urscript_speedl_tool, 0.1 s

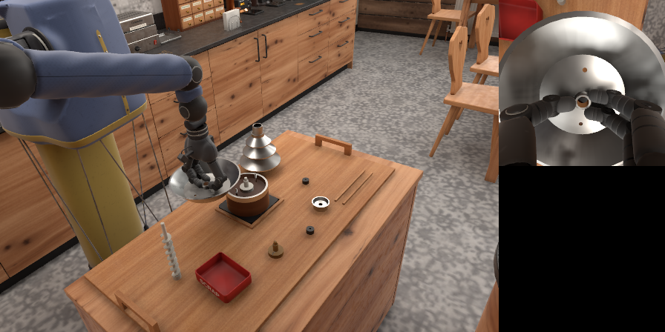R -185 695 956, 1 100 0, -77 1 64, 15, tips 0 -21 159, 15 19 162, -15 15 160. Base. Camera 863, -4 55 83, 100 8 0

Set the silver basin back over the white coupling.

speedl(in_tool([-0.207, -0.063, -0.023, 0.00, 0.00, 0.00]), a=5)
rq_move(254)
set_thumb([0.000, 0.000, 0.000])
set_index([0.000, 0.000, 0.000])
set_middle([0.000, 0.000, 0.000])
set_base([0.000, 0.000, 0.00])
